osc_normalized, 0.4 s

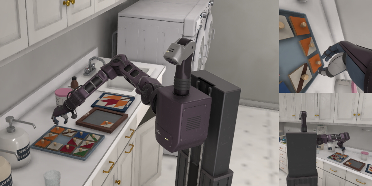R 349 -590 933, -20 -34 -92, 86 -51 0, 25, tips 13 20 104, 20 58 106, 6 58 105, -8 34 56, -17 33 50. Base. Camera 879 1100 1865, -46 -79 -40, -87 49 4

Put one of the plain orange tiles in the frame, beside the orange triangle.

[0.304, 0.102, 0.001, -0.019, 0.018, 0.460, 0.37, 0.000, 0.000, 0.000, 0.000, 0.000, 0.000, 0.000, 0.000, 0.000, 0.000, 0.000, 0.000, 0.000, 0.000, 0.000, 0.000, 0.000, 0.000]
